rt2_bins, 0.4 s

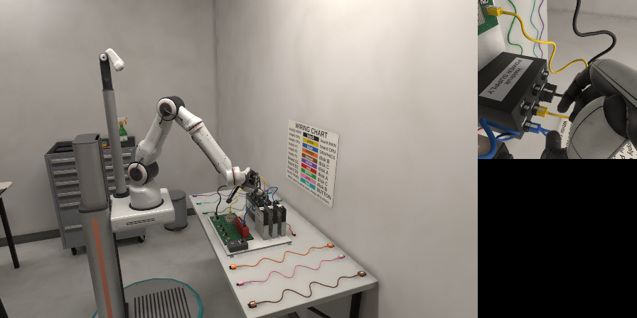R 635 -129 195, 84 3 -54, -3 100 1, 19, tips 24 38 155, 24 95 157, 9 62 105, -14 57 94, -30 55 85. Base. Camera 36 -1452 814, 33 90 -29, 94 -34 -1

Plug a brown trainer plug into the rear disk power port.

0 109 105 150 71 124 145 216 128 128 128 128 128 128 128 128 128 128 128 128 128 128 128 128 128 128
